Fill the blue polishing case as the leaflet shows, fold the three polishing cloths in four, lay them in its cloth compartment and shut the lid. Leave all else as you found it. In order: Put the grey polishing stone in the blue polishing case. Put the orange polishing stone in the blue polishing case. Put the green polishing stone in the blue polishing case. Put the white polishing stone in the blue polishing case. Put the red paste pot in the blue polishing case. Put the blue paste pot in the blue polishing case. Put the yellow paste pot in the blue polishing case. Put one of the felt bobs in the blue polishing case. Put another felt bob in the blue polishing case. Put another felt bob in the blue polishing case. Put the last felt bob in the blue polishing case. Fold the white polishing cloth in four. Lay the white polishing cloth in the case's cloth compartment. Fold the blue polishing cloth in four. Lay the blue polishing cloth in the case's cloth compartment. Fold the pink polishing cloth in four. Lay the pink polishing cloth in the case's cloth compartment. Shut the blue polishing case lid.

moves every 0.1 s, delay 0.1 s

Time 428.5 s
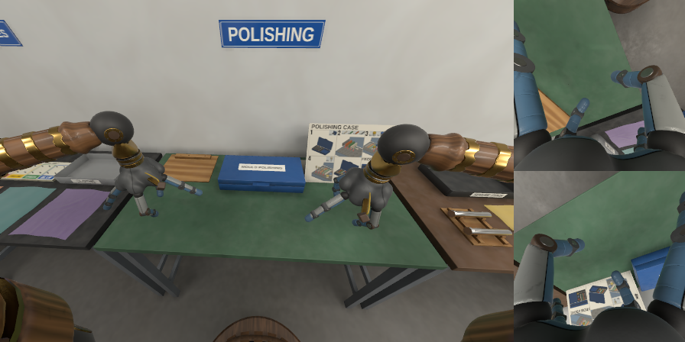C541 R576617336501599517470484594081t500450679i646500657m500550679r354500658e666550273 L414620343499600499522500402066t500542679i646500657m500457678r354500657e335554275

done
